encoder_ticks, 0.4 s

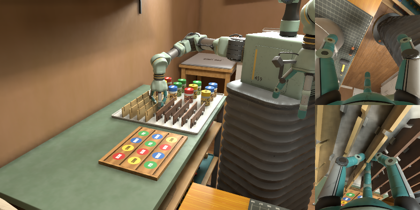R joints 96 100 -114 115 -125 88 47, 270 -535 45, 0 0 -100, -55 84 0, 13, tips 0 -15 146, 12 7 147, -12 7 147. L joints 108 57 -68 133 -110 140 -60, 303 255 328, 0 0 -100, 0 -100 0, 142, tips 0 82 147, 71 -41 147, -71 -41 147. Torso joints 355. Base. Camera 1001 618 594, -49 -79 -37, -85 53 0
3144,3189,749,3361,625,3053,2588,13,0,-15,146,12,7,147,-12,7,147,3278,2699,1277,3560,799,3641,1360,142,0,82,147,71,-41,147,-71,-41,147,355,0,0,2048

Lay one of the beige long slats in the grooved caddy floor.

3144,3190,748,3361,624,3049,2590,4,0,-15,147,4,2,146,-10,5,146,3278,2700,1277,3560,799,3641,1360,142,0,82,147,71,-41,147,-71,-41,147,355,0,0,2048
